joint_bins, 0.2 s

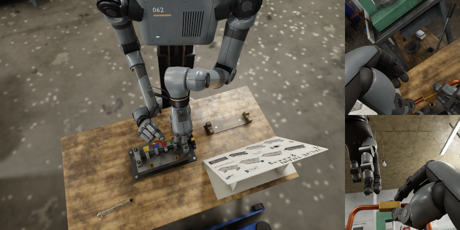R joints -21 4 -25 90 -8 54 41, 463 -70 1057, 71 71 5, 32 -38 87, 2, tips 18 34 124, 25 59 125, 6 45 63, -14 43 56. L joints 14 0 -28 125 162 107 -139, 461 -14 1114, 3 -9 -100, -96 -27 0, 30, tips 17 -24 124, 26 -70 125, 6 -70 124, -13 -40 67. Torso joints 829. Base. Camera 720 -25 1819, -43 0 -90, 1 100 0

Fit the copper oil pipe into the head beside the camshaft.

128 128 128 128 128 128 128 0 128 128 128 128 128 128 128 128 128 128 128 129 129 125 127 122 128 127 129 80 128 128 128 128 128 128 128 128 128 128 128 128 128 128 128 128
